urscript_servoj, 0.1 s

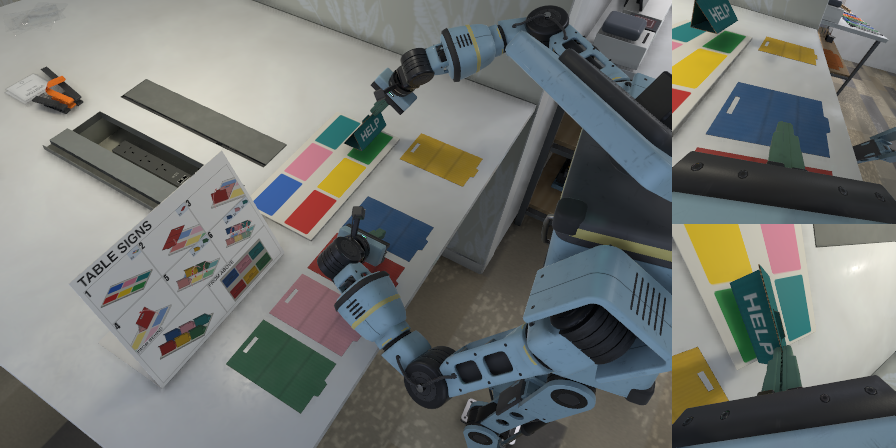R joints 104 49 -111 86 70 -54 -35, 606 -357 114, 50 -7 -86, 85 -13 51, 1. L joints 39 12 -30 84 81 -81 115, 444 -8 48, -12 -86 -50, -99 14 1, 0. Torso joints 519. Base. Camera 163 835 1141, 27 -58 -77, -90 -43 0
servoj([1.8067, 0.8594, -1.9457, 1.4954, 1.2235, -0.9341, -0.6120]) # right
rq_move(254) # right
servoj([0.6788, 0.2082, -0.5278, 1.4580, 1.4095, -1.4118, 2.0013]) # left
rq_move(255) # left
set_torso([0.519])
set_base([0.000, 0.000, 0.0000])

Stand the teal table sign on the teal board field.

servoj([1.7882, 0.8295, -1.9313, 1.4056, 1.2636, -0.9161, -0.6800]) # right
servoj([0.6781, 0.2179, -0.5210, 1.4579, 1.4183, -1.4194, 1.9957]) # left
